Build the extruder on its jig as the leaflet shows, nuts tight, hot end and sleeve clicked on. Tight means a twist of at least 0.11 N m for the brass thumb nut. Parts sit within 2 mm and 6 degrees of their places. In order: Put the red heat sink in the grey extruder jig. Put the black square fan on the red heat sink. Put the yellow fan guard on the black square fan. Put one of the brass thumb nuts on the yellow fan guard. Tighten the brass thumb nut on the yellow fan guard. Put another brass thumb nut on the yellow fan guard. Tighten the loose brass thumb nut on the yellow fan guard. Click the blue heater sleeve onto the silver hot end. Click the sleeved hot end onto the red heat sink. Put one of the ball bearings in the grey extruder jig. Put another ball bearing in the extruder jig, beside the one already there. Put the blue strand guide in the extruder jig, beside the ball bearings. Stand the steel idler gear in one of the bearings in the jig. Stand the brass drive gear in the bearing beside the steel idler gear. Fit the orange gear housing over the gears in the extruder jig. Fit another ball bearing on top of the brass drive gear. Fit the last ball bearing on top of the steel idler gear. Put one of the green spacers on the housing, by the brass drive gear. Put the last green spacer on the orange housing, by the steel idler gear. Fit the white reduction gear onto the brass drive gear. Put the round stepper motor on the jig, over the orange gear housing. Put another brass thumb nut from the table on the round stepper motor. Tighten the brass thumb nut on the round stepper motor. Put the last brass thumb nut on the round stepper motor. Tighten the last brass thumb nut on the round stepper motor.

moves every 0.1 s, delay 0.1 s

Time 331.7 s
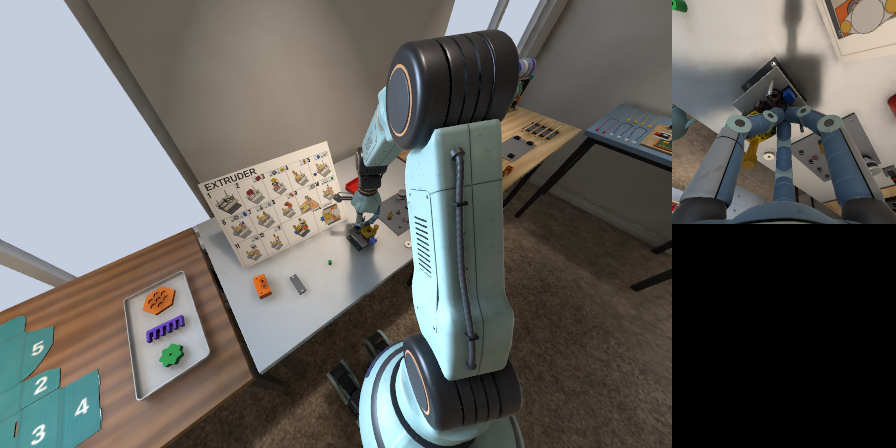C552 R527654371502600498553501585003t500492647i508505646m491505647e531527312 E464551

Rt499506497i494497497m508495496
R500499499t499506497
R499498499t499506497
Rt499506497m509495495
hold
R500501500
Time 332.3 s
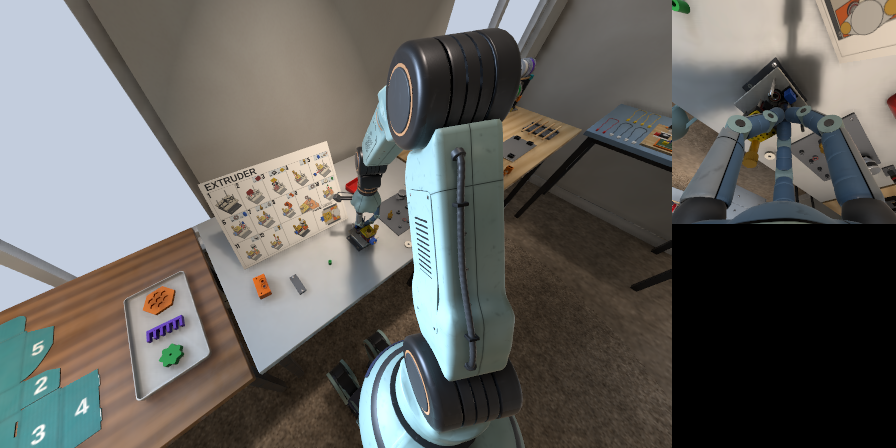C552 R526653370502600498553501585003t500492647i508505646m491506647e531527312 E464551

R500503500
R500504500
R500504500
hold
hold
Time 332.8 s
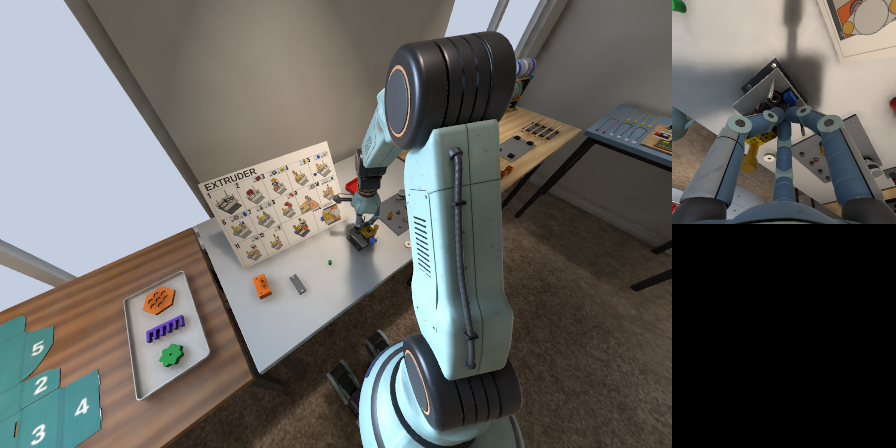C552 R526655370502600498553501585003t500492647i509505646m491506647e531528313 E464551

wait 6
Rt500503498i496498498m505497497
Rt500501500i499500500m501499500
Rt500498500i502501500m498501500
Rt500497500i503502500m497502500
hold
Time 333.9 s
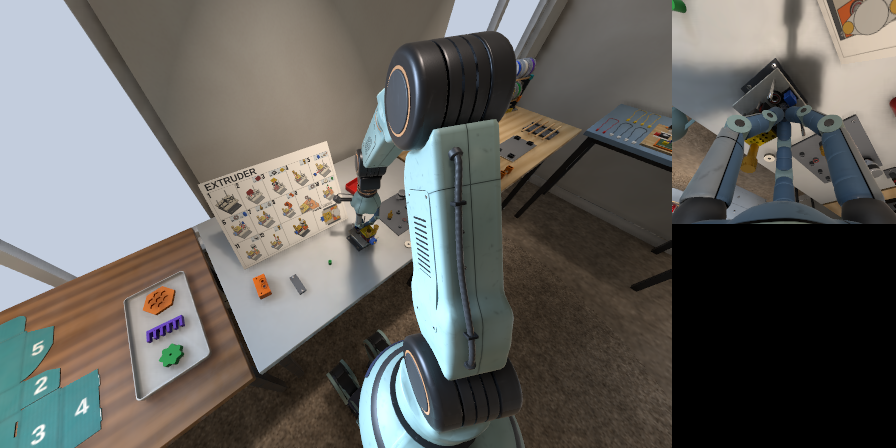C552 R526655370502600498553501585007t500490647i510506647m489506647e531528313 E464551

Rt500498500
Rt500498500i499500500m500499500
Ri499500500m501499500
hold
hold
R500483500i501500500
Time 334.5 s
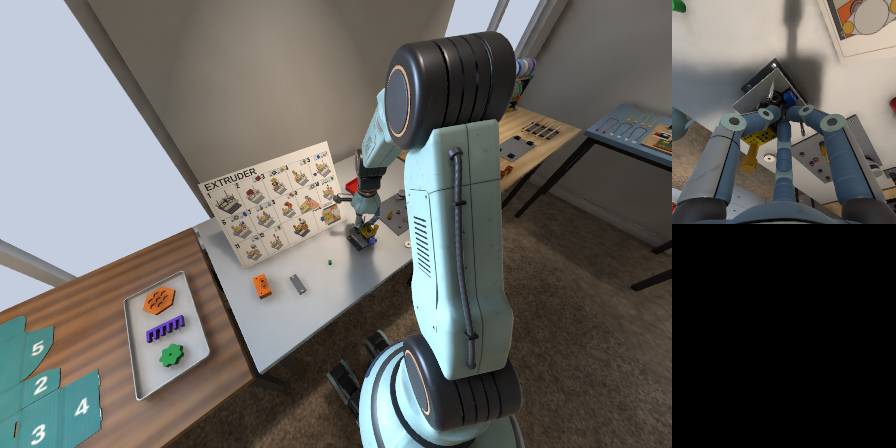C552 R526655370502600498553501585010t500487647i511507646m488507647e531528313 E464551

R503467500501501500500t500496500i504501500m497502500
R519463499501503500500
R536470501500505501500
R547489517500507501500i501501500
R550506534501509500500t500500499
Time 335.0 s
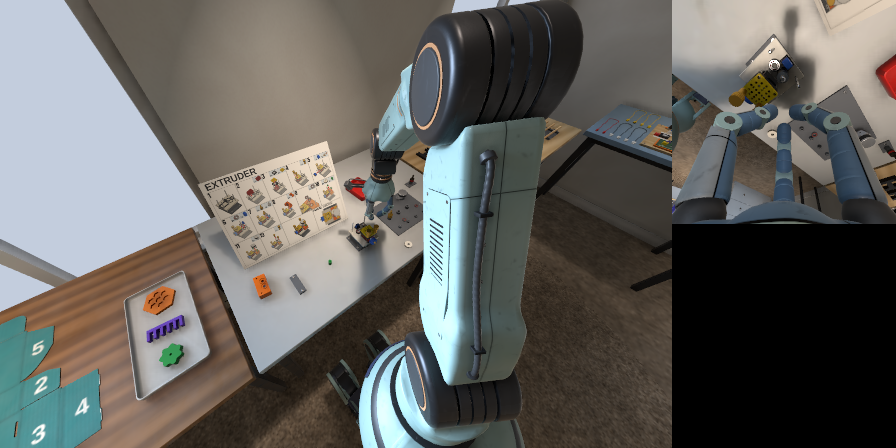C552 R539640373500600499559501581017t500483647i514508646m486509647e536522307 E464551

R544518542501509500500
R534522541501507500500
R520525529501505500500
R509526515
R502518506
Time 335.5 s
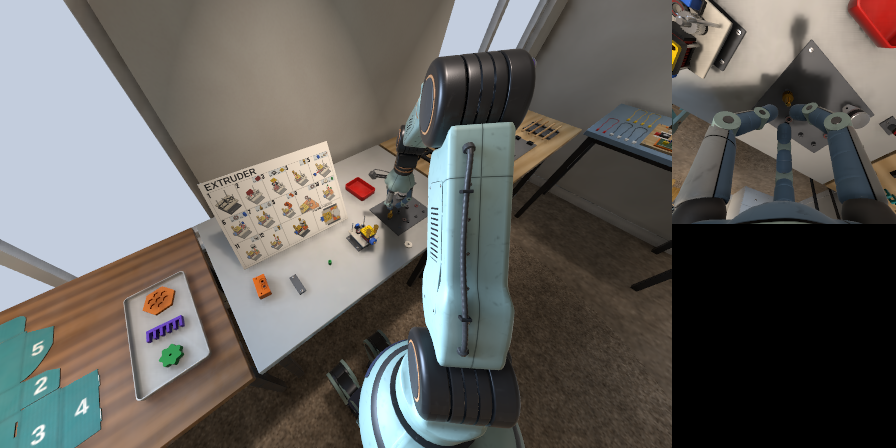C552 R555651389499600500568501573018t500483646i514508646m486509647e543533321 E464551

R500506502
hold
hold
R499507500
R499514500
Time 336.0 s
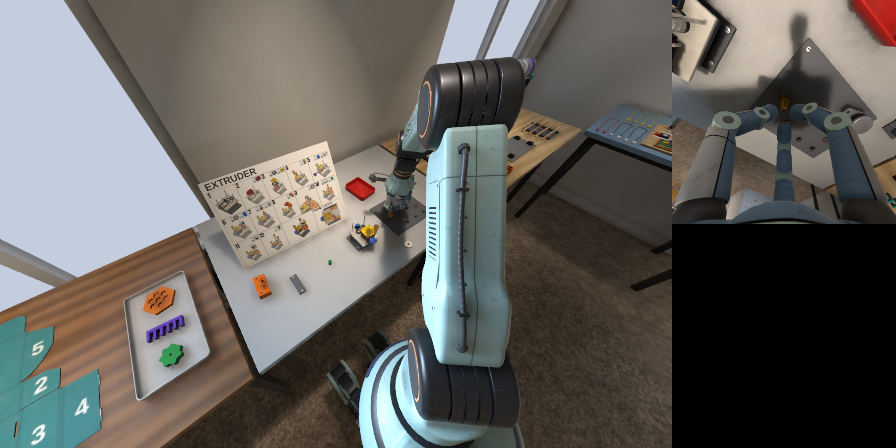C552 R555655390500600500568500573018t500483646i514508646m486509647e544536324 E464551

R500514500
R500511500
R500506500
R500502500
hold
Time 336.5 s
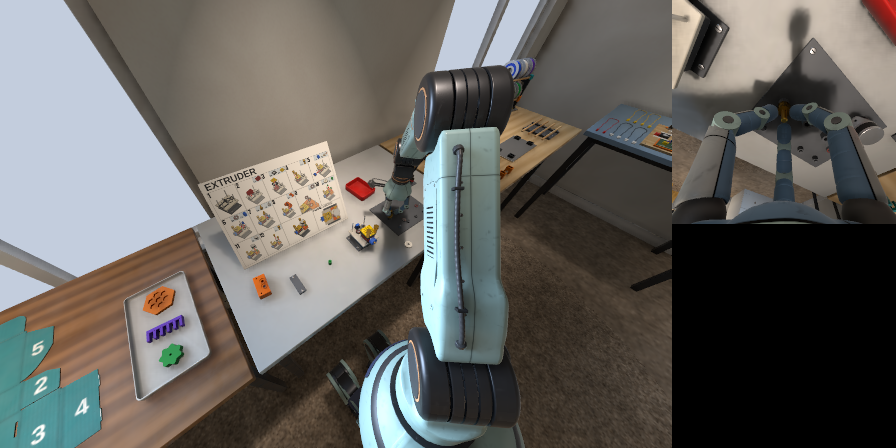C552 R555659390500600500568500573018t500483646i514508646m486509647e544538326 E464551

Rt500504500i496498500m505497499
hold
Rt500504500i496498500
Rt500504500i496497500m504497500
Rt500504500i496497500
Rt500504500i496497500m504498500
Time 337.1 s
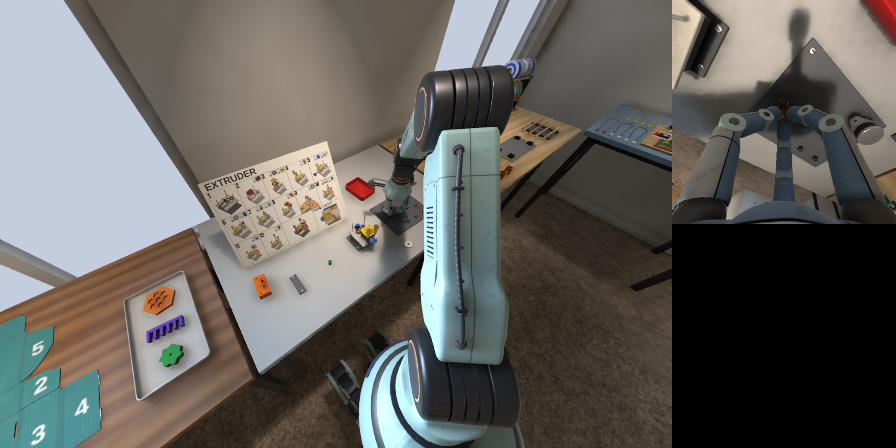C552 R555659390500600500568500573006t500489647i509505647m491505647e544538326 E464551

Rt500501499i497499498m503499498
Rt500504497i493496495m507496495
Rt500507496i489494493m510494493
Rt500508496m510494494
hold
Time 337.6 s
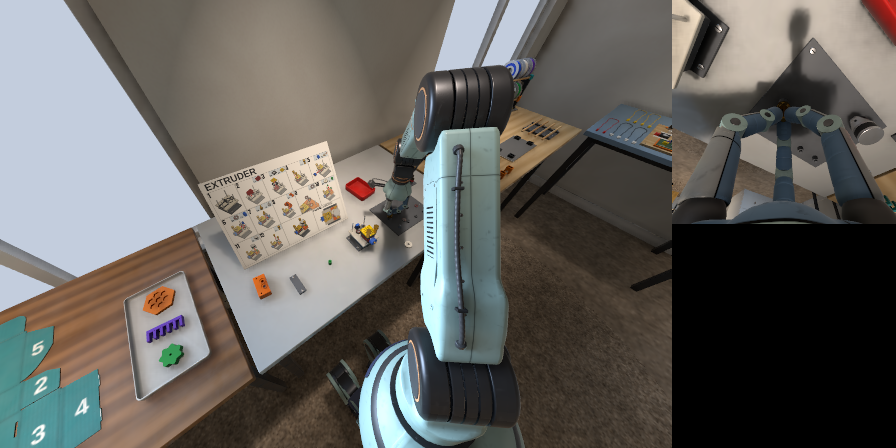C552 R555659390500600500568500573003t500490646i508504646m492505646e544538326 E464551

hold
R499487499
R496474497500499499500
R485467489500496499500
R473466480500492500500
R463469474500488500500
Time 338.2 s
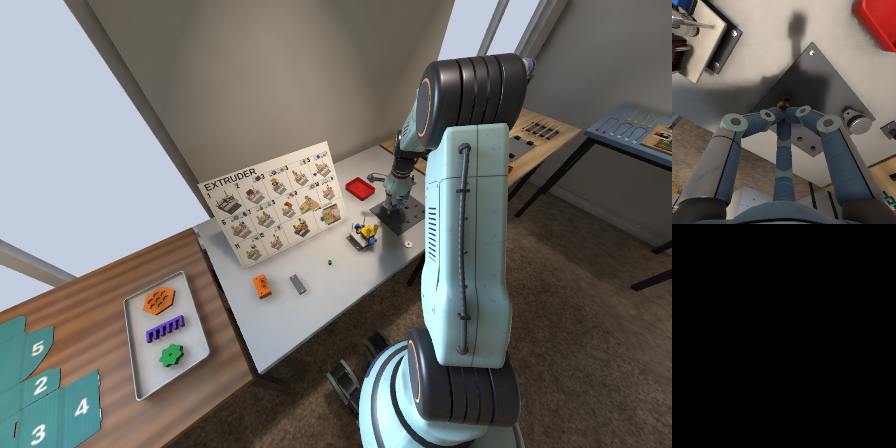C552 R552651388500600501566499575003t500490646i508504646m492505646e542533320 E464551

R458476470499485500500
R455481468499483500500
R455487468499484501500
R462502473500488501500
R472518481500492501500
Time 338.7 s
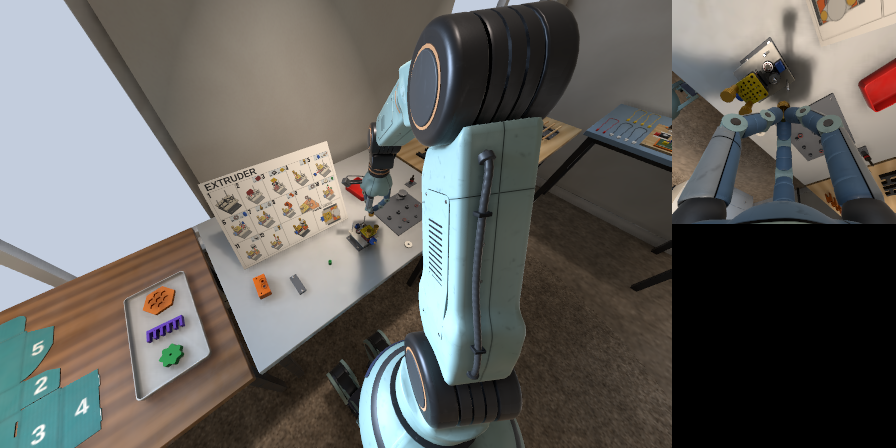C552 R528638371500600501542499591003t500490646i508504646m492505646e532521302 E464551

R485525490499496501500
R495523497
R500514500500500500500
R500505500
R500500500
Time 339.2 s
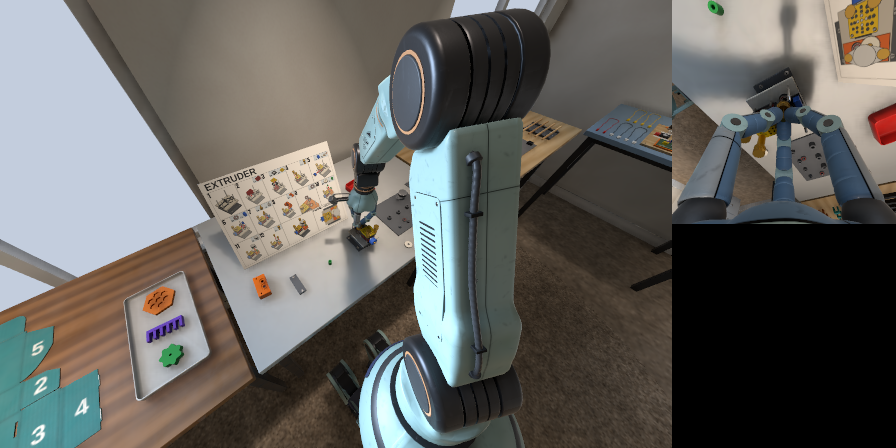C552 R522648367500600501537499593003t500490646i508504646m492505646e530523306 E464551

hold
R501501501
R501506501
R502510502499499501500
R501507501
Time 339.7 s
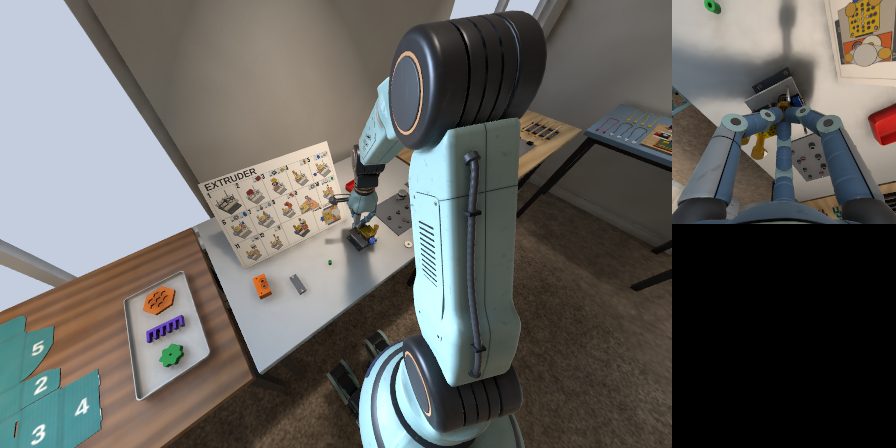C552 R523650367500600500537500593003t500490646i508504646m492505646e530524308 E464551

R500502501500500500500
hold
hold
hold
R500501500
R500502500
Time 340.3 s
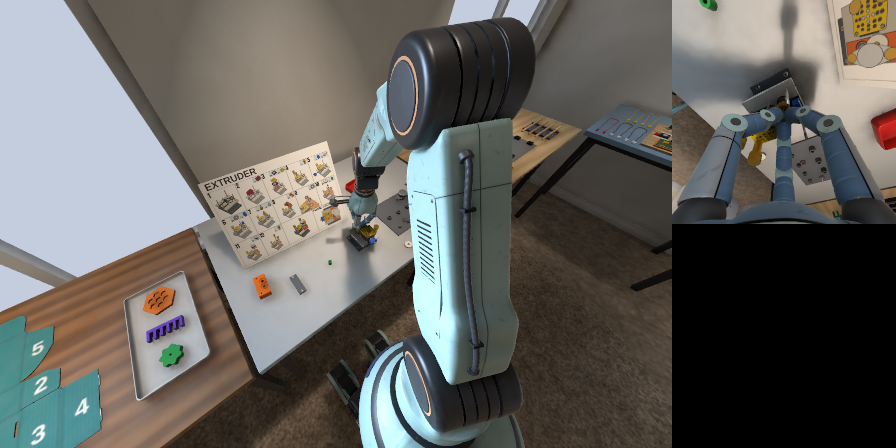C552 R523651368499600500536500593003t500490646i508504646m492505646e530525308 E464551

R500503500
R500503500
R500504500
R500500500i491494494m508494495
hold
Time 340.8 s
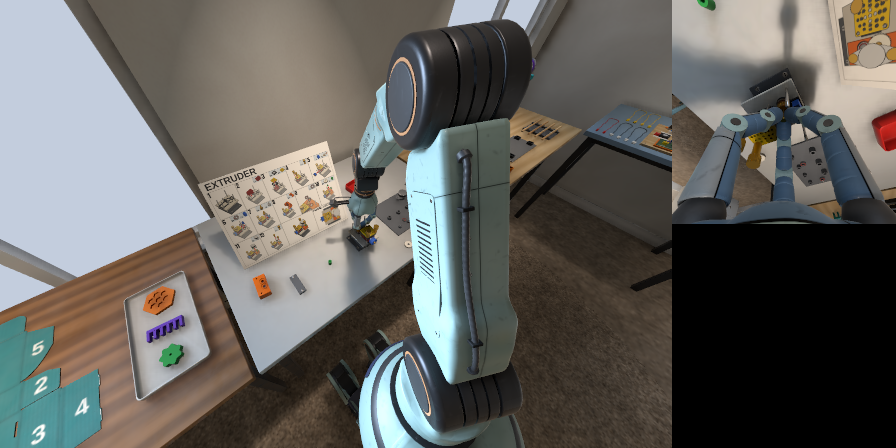C552 R523652368499600500536500593003t500490646i508504646m492504646e530525309 E464551

hold
hold
hold
hold
hold
R500501500
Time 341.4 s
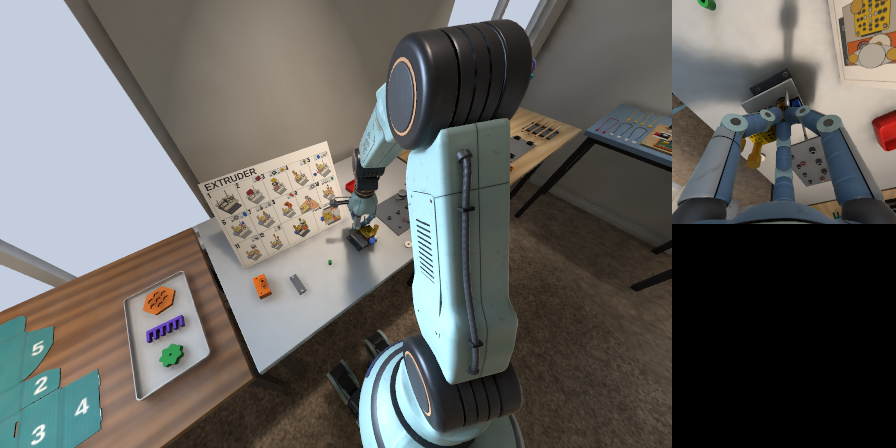C552 R523652368499600500536500593003t500490646i508504646m492504646e530525309 E464551

R500502499
R500503499
R500503500
hold
hold
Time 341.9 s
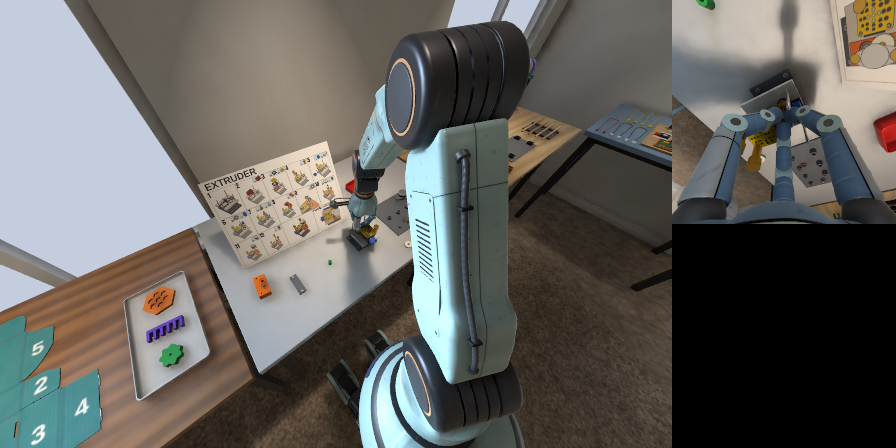C552 R523653368499600500536500593003t500490646i508504646m492504646e530526309 E464551

Ri492495496m507495496
Rt500503498i497498498m503498498
Rt500499500i501500500m499500500
Rt500498500i502501500m498501500
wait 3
R498486499500499500500t500497500i503502500m497501500
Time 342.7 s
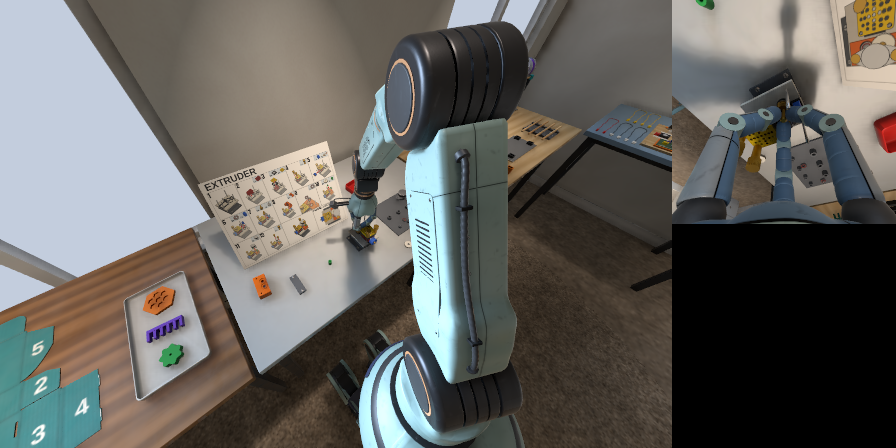C552 R523653368499600500536500593008t500488646i510505646m490505646e530526309 E464551

R495474497500496500500t500484500i514508500m486508500
R485477491500487500500t500472501i524514501m476514501
R476488485500479500500t500464501i532519501m469519501
R470497482500473500500t500474500i525515500m475515500
R469500482500469500500
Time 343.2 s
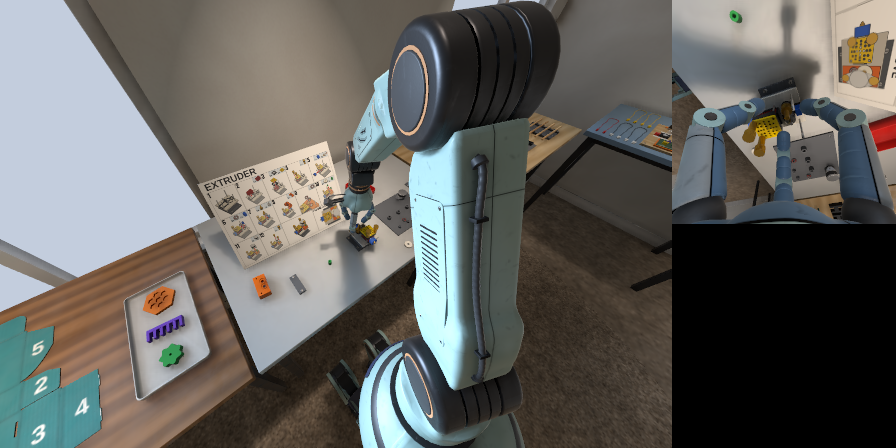C552 R515644363499600500514500599069t500455647i536520648m464520647e528521301 E464551

R469502481500466500500
R470503482500465500500
R471504482500463500500
R470504482500461500500
R470504482500460500500
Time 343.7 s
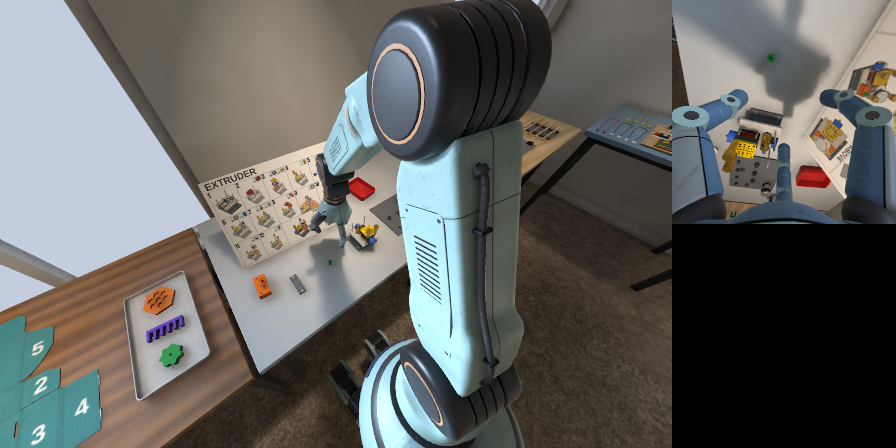C552 R499646353500600500450500586090t500447647i546527647m454526646e523520297 E464551

R469505482499458500500
R469505482499458500500
R470505482500457500500
R471505482500458501500
R470506482500457501500
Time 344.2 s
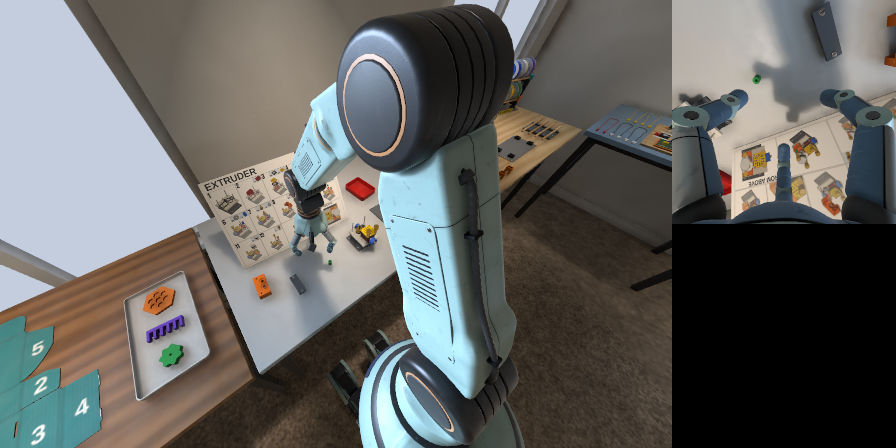C552 R482649343500600500403500524091t500447647i546527647m454527646e517521296 E464551

R469505482500457500500
R470505482500458500500
R470505481500458500500
R470505482500459500500
R469505482500461500500
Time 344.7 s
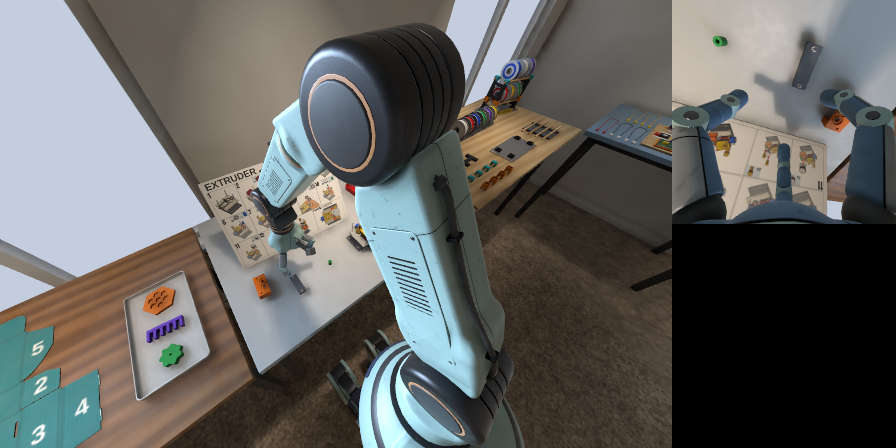C552 R467651334500600500411500454091t500447647i546527647m454527646e510524295 E464551

R470505482500463501500
R470505482500464501500
R471505482500466500500
R470505482500468500500
R470506482500472500500
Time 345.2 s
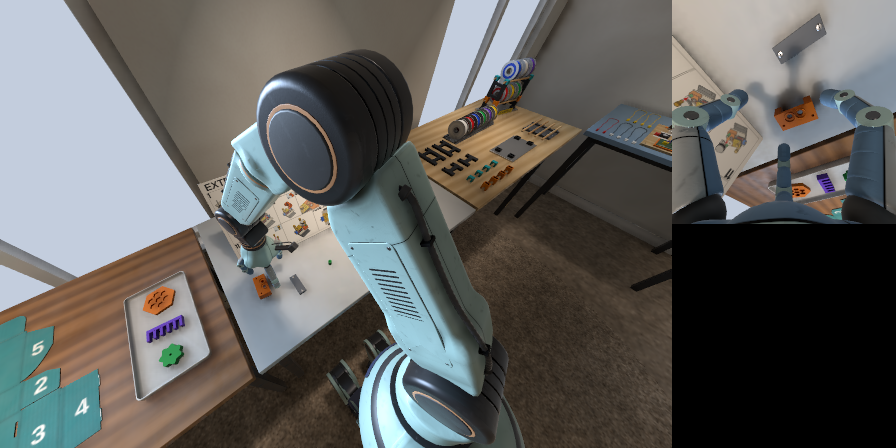C552 R449654323500600500468500405091t500447647i546527647m454527646e500528293 E464551

R476511485500479501500
R482515489500485501500
R490510495
R497503499500498500500
hold
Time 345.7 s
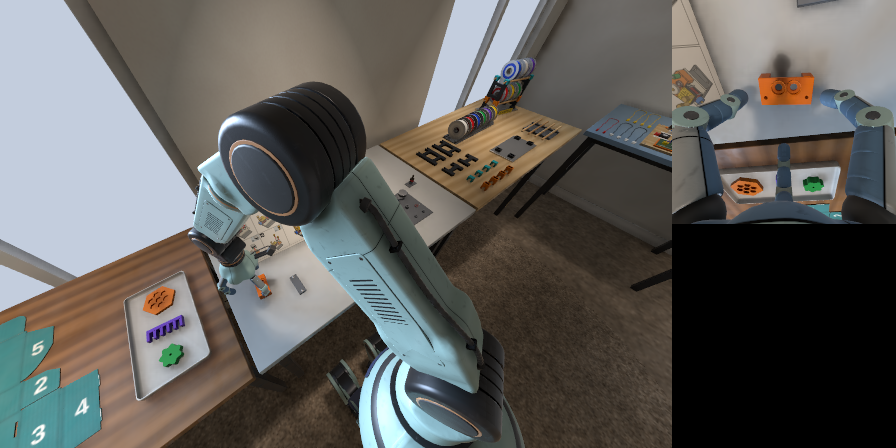C552 R439659318500600500496500400091t500447647i546527647m454527646e493533292 E464551

hold
R501508498
R502516496499500501500
R502517497
R500514500500500500500
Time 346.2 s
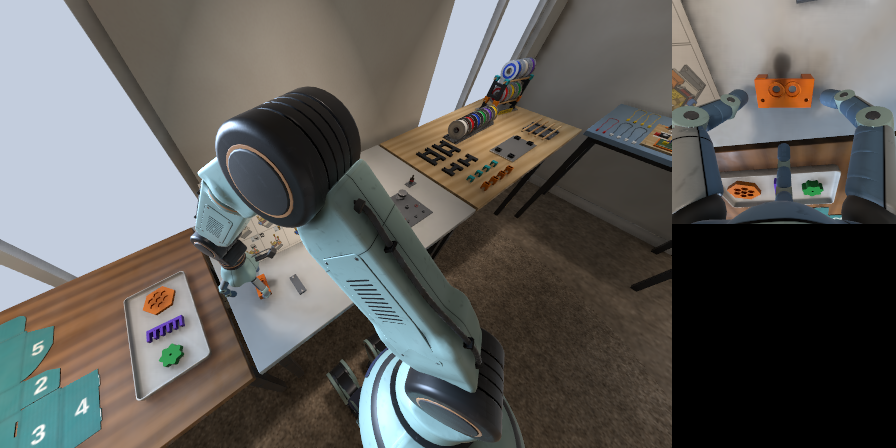C552 R440664316499600499497499400091t500447647i546527647m454527646e491535293 E464551

R500509500
hold
hold
Rt500506500i495497500m505497500
Rt500510500i491495500
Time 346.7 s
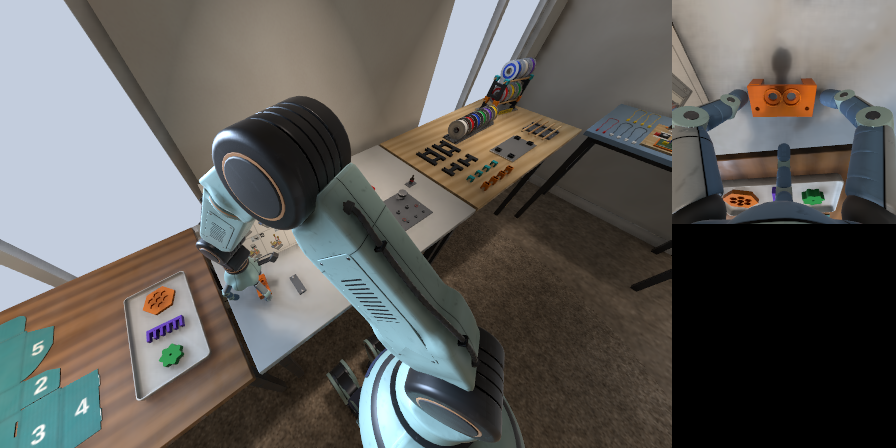C552 R440667316500600500497500400089t500448647i545526647m455526646e490536294 E464551

Rt500505500i496497500
Rt500505500i496498500m504498500
Rt500499500i501500500m504498500
Rt500502500i497498500
Rt500506499i492495499m506496499
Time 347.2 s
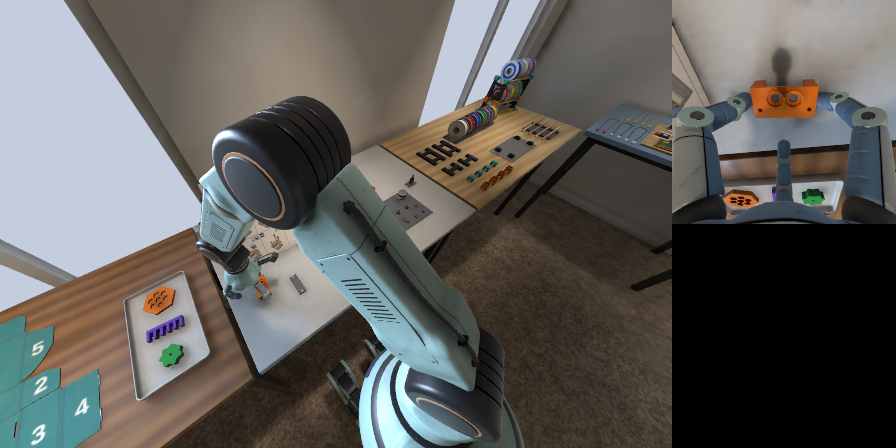C552 R440667316500600500497500400077t500453647i541524647m461523646e490536294 E464551

Rt500510498i488492498m510494498
Ri489492498
Rt500512499i488489498m508496499
Rt500511499i490488498
Rt500509499i493489498m500500501
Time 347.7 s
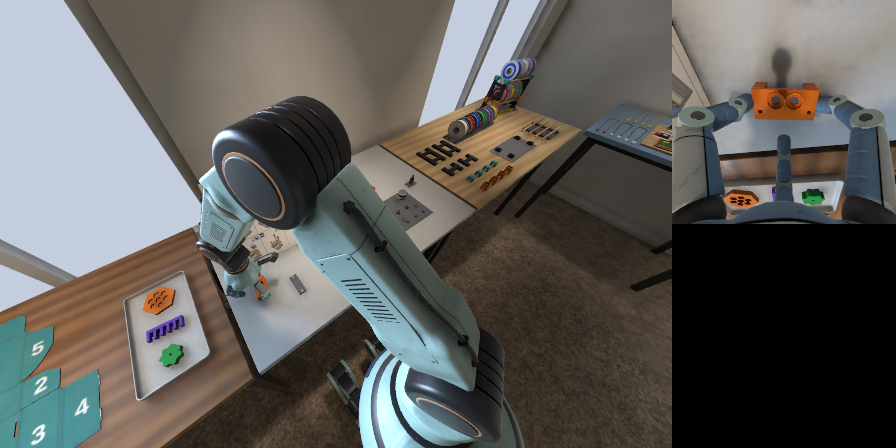C552 R440667316500600500497500400065t500456647i537526646m472516645e490536294 E464551

Rt500506499i496489499m496502501
R501498501t500504499i498491499m494503501
R504487503500501500500i498492500m494503501
R511476508500504500500t500504500i498494500m495503501
R526476519500511500500t500507499i495492499m499500500
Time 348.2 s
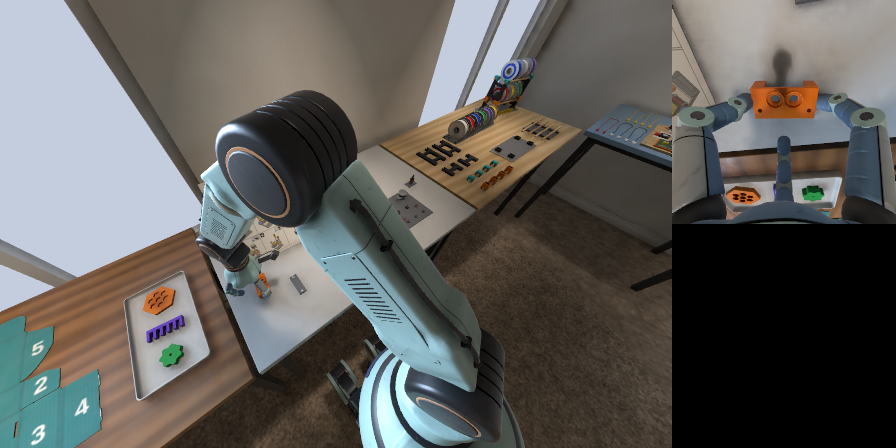C552 R442661318499600500495500400072t500455647i540524647m466520646e494533293 E464551

R541482529500517500500t500510499i489490498m506497499
R549485535500522500500t500511498i487489497m508496498
R551486537499526500500
R551486537499528499500t500509499i491489498m501499500
R551486537500530499500t500507499i494490499m497502501
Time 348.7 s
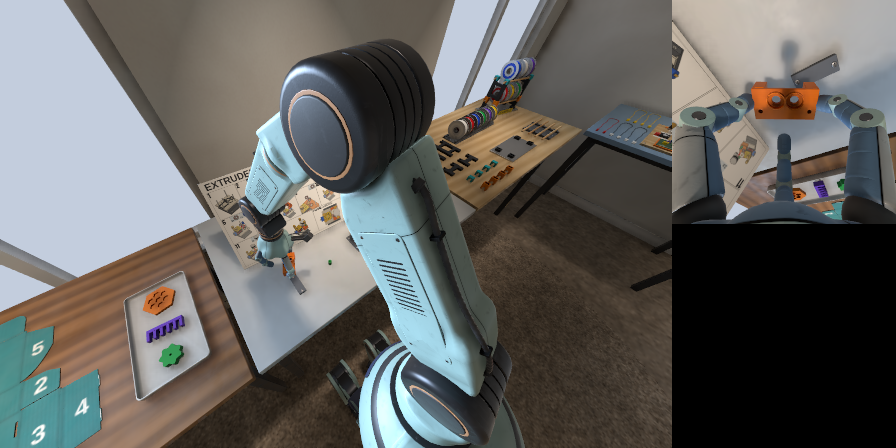C552 R467653336499600499454498411065t500456647i538525647m472516645e510525296 E464551

R552486537500531499500t500505499i496491499m495503501
R552487536500532499500t500504499i497492499m494503501
R551487537500531499500i498493500m495503501
R550487537500530499500i497494499
R551487537500529499500t500508499i492491498m503498499
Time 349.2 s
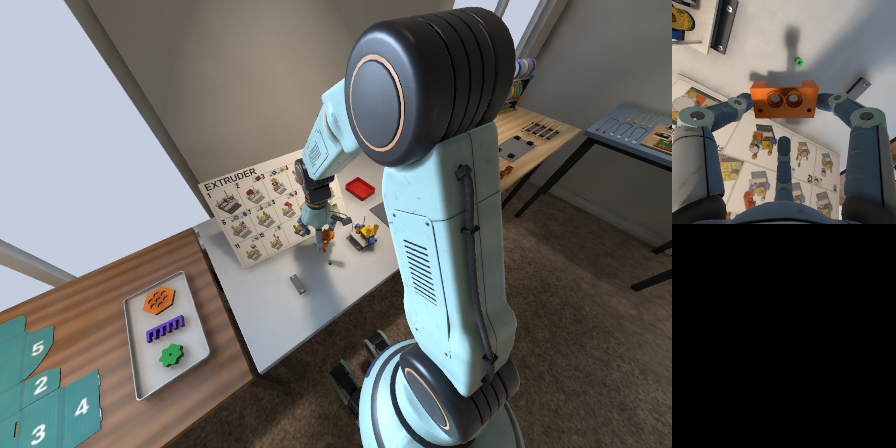C552 R495645356498600499413498451072t500455646i540524647m466520646e522522300 E464551

R550488536500527499500t500511499i487489497m508496498
R547490534501523499500m508495498
R541493530501518499500m504497499
R530501522500512499500t500508499i493489499m499501501
R520509515500508499500t500506499i495490499m495503501
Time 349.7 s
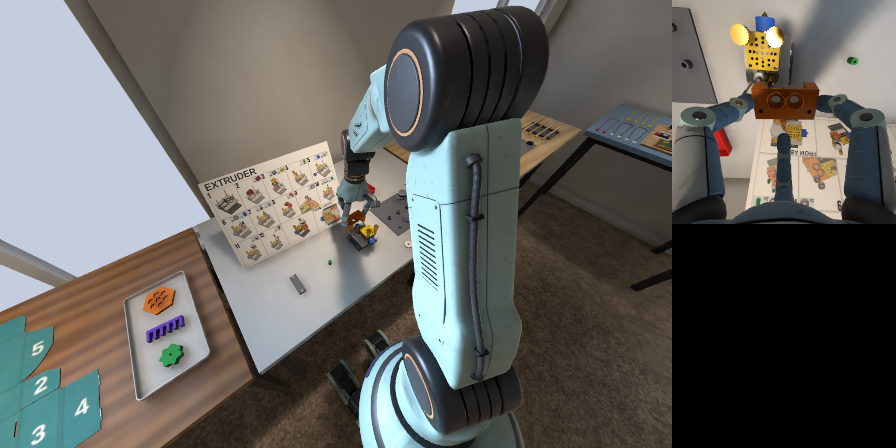C552 R517641371498600500401498486065t500456647i538525647m473516644e529522304 E464551

R510508507t500505499i497491499m494504501
R503503502t500504499i497493499m495503501
Rm496502501
Rt500506499i494493499m499500500
R500500500501500500500t500510499i489490498m505497499
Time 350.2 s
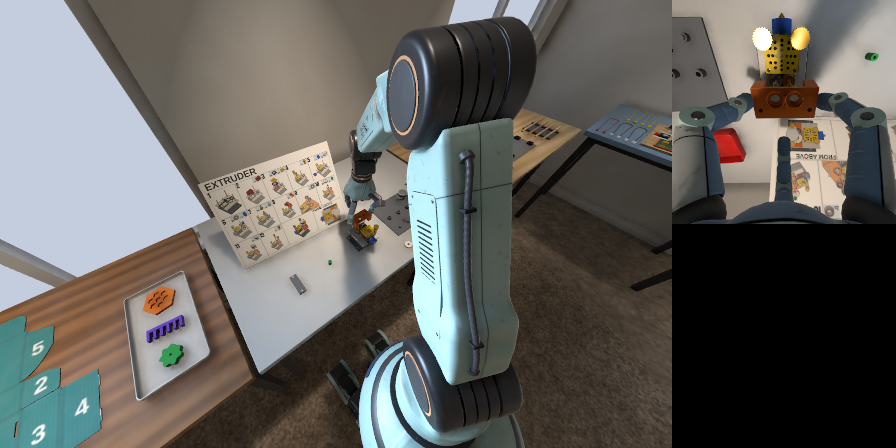C552 R520643374499600500400499491071t500455647i540524647m466520646e530525308 E464551

R501499501502501501500t500511498i487488497m508496498
R502498501504502501500
R502498500503501501500t500509499i491489498m501499500
Rt500507499i494490499m496502501
Rt500505499i496491499m494503501
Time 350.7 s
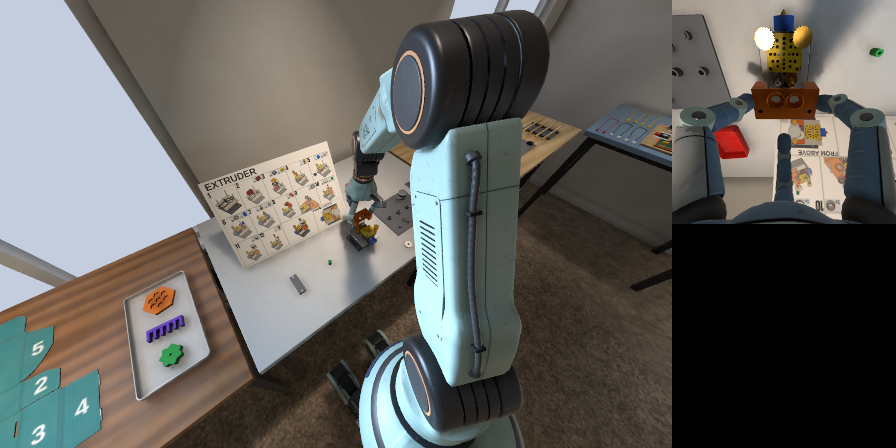C552 R521643375498600504400498493066t500456647i538525647m471517645e531523306 E464551

Rt500504499i497492499m494503501
Rt500504500i498494500m495503501
Rt500506499i495493499m499501500
R499501500t500509499i490490498m505498499
R499503500t500511498i487489497m508496498
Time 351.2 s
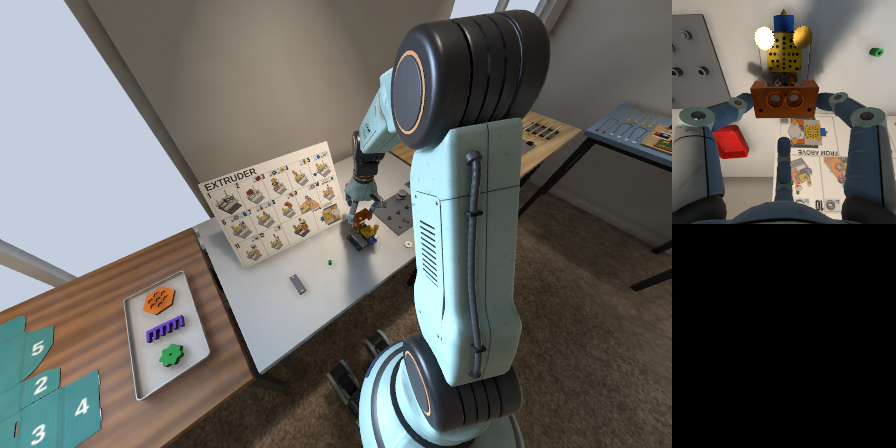C552 R521643374498600504400498493071t500455647i540524647m466520646e531523306 E464551

R500504500
R500504500i490489498m502498500
R500505500t500508499i494489499m497501501
R500506500t500506499i496491499m495503501
R500500500t500505499i497492499m494503501
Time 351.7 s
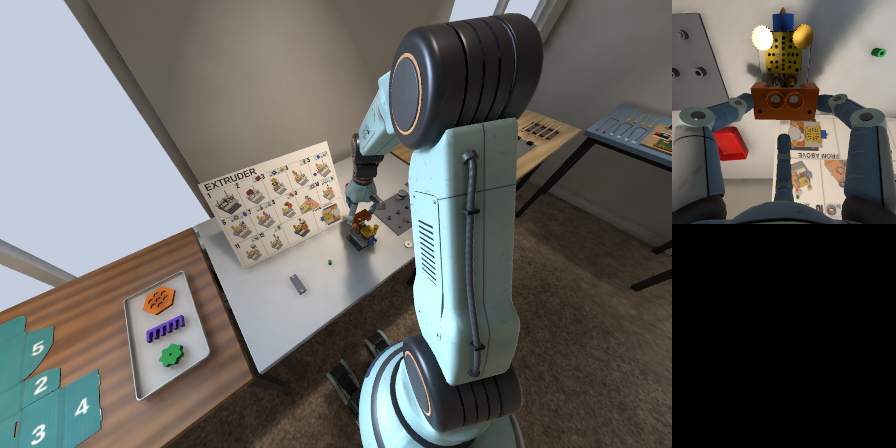C552 R521645375498600504400498493067t500455646i538524646m470517645e530524308 E464551

Rt500505500i497493500
hold
R500500500
hold
hold
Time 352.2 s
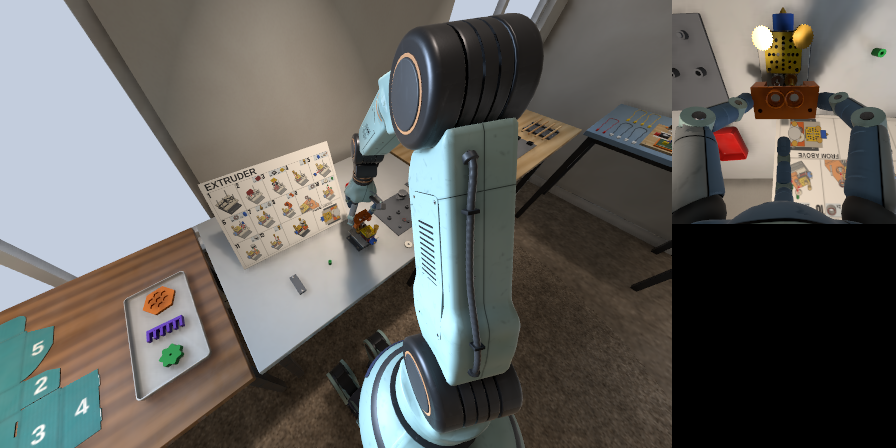C552 R521644374498600504400498493071t500455647i540524647m466519646e530524307 E464551

Rt500507499i492492499m502499500
R500502500t500510498i487489497m506497499
R500504500t500511498i486488497m507496499
R500506500t500510498i488489497
R500506500t500508499i491490498m500501500
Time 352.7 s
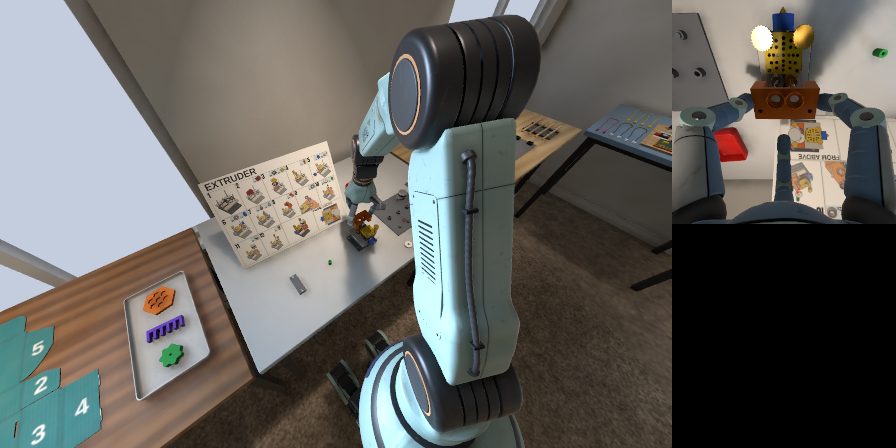C552 R521646374498600504400498493066t500456647i539524647m472516645e530524308 E464551

R500506500t500506499i494491499m496503501
R500506500t500505499i495492499m494503501
R500506500t500504499i496493499m494503501
R500506500t500504500i496494500
R500506500t500506500i493493499m500500499
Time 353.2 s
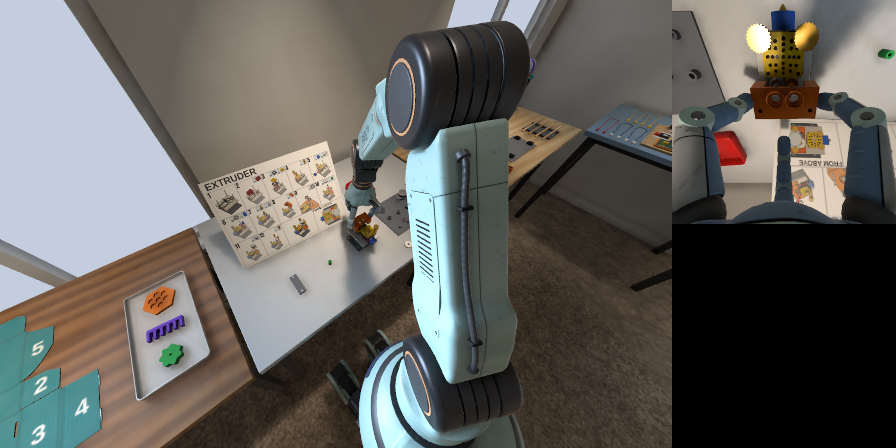C552 R521649374498600504400498492071t500455647i540524647m466520646e530526310 E464551

R500506500t500509499i488490498m506497499
R500505500t500511498i486489497m507496498
R500505500t500510498i488489497m505497499
R500506500t500508499i491490498m500500501
R500506500t500506499i494491498m496502501
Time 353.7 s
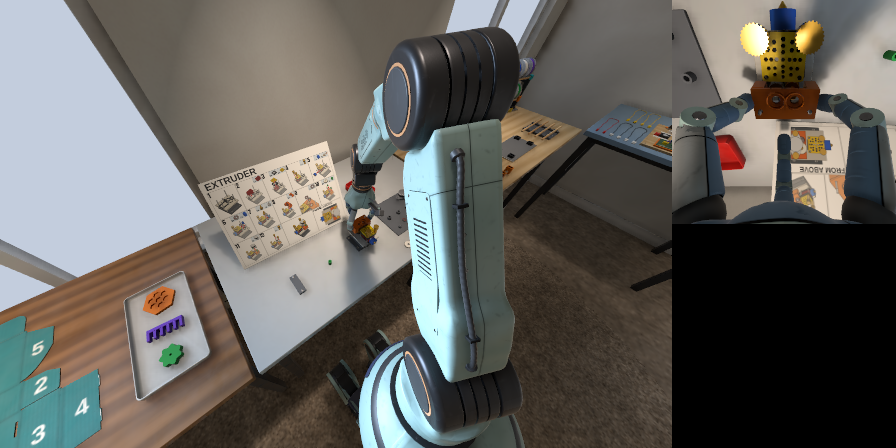C552 R521652374498600504400498492066t500456647i539525647m472516645e530527311 E464551

R500506500t500505499i496492499m495503501
R500506500t500504499i497493499m495503500
R500506500i497494500m496502501
R500505500t500505499i494493499m499501500
R500504500t500509499i489490498m505497499
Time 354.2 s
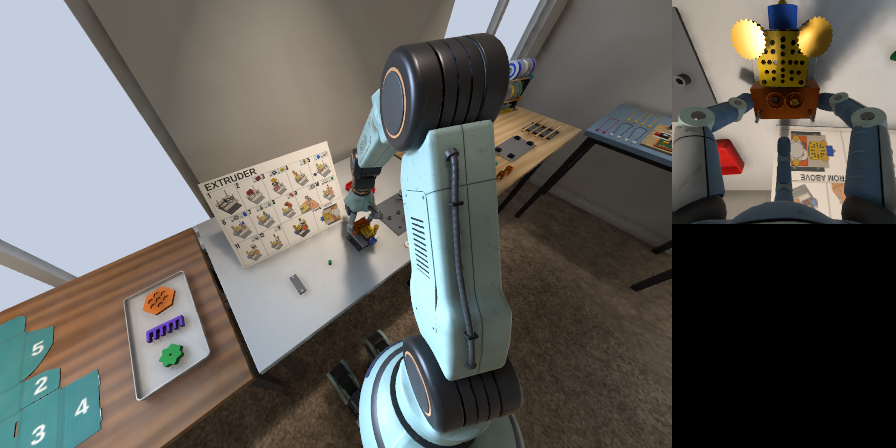C552 R521655374498600504400498492072t500455646i540524647m466520646e529528313 E464551

R500504500t500510498i487488497m507496498
Ri487488497m507496499
Rt500509499i489489498m502499500
Rt500507499i492490498m498501501
Rt500506499i494491499m495503501
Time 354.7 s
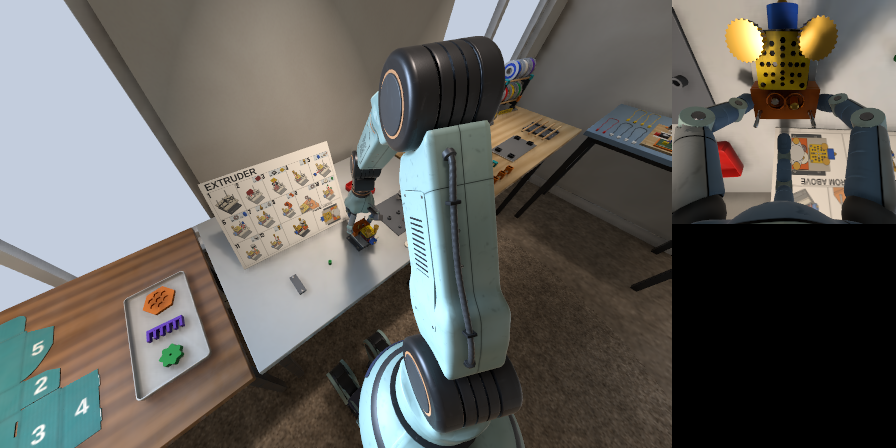C552 R521656374498600504400498492066t500456646i539524647m472516645e529529314 E464551

Rt500504499i496494499m494503501
Rt500502500i498497500m499501500
Rt500501500i499500500m503498499
Rt500498500i502501500m502499499
Rt500496500i503502500m499501500
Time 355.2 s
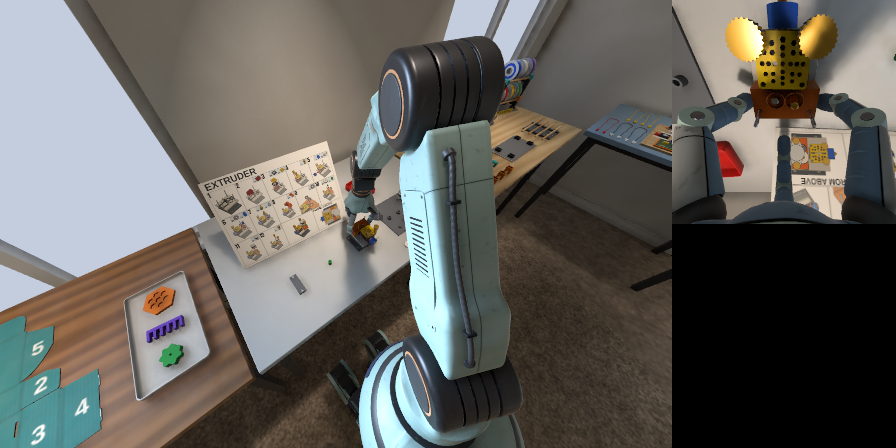C552 R521656375498600504400498493069t500454647i540526647m470517645e529529314 E464551

Rt500491500i508503500m487507501
Rm486508501
Rt500497500i502500500m489506501
Rt500501500i499498500
hold
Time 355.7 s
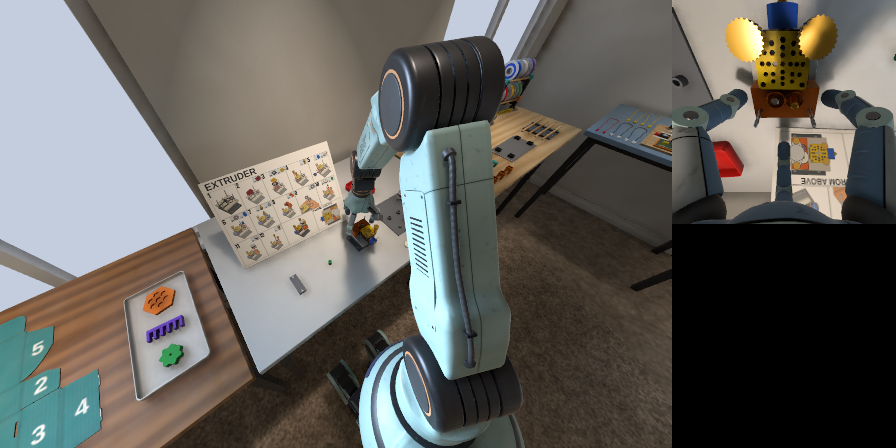C552 R521656375498600504400498493088t500447647i545527647m456525646e529529314 E464551

Rm498501500
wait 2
R500484500
R501469500500501500500t500506500i495497500m505497500
R506463502500504500500t500512500i490494500m511494500
R513468505500509500500t500512500i490494500
